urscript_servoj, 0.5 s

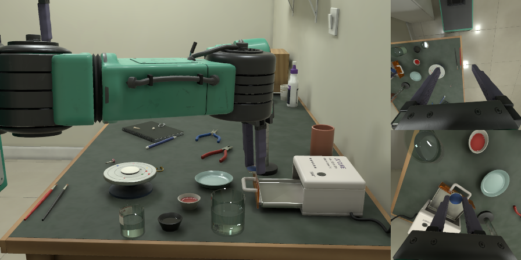R joints 81 72 -82 82 83 -88 71, 478 -478 87, 3 -6 -100, 87 49 0, 32. L joints 128 11 -86 87 127 -102 82, 388 -46 330, 0 0 -100, 0 100 0, 80. Torso joints 659. Camera -402 -406 427, 96 6 -29, 6 -100 -1
servoj([1.4112, 1.2609, -1.4287, 1.4382, 1.4571, -1.5295, 1.2381]) # right
rq_move(152) # right
servoj([2.2256, 0.1863, -1.4932, 1.5212, 2.2140, -1.7737, 1.4303]) # left
rq_move(0) # left
set_torso([0.659])

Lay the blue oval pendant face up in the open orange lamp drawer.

servoj([1.4198, 1.1388, -1.4120, 1.1131, 1.4276, -1.5295, 1.1885]) # right
rq_move(183) # right
servoj([2.2264, 0.1875, -1.4926, 1.5237, 2.2154, -1.7742, 1.4318]) # left
